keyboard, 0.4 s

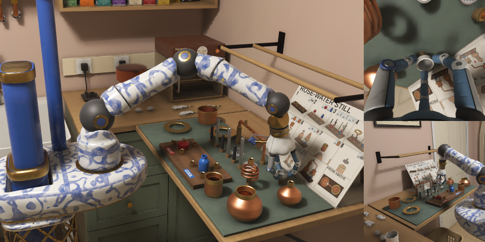R 351 657 1163, 20 98 7, 78 -20 59, 35, tips 0 -25 146, 23 14 147, -21 12 147. Base. Camera 708, 1 38 92, 100 -3 0

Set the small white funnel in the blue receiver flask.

> a14 r33 w7 x17 thumb 0 6 -2 index -6 -3 -3 middle 5 -4 -2
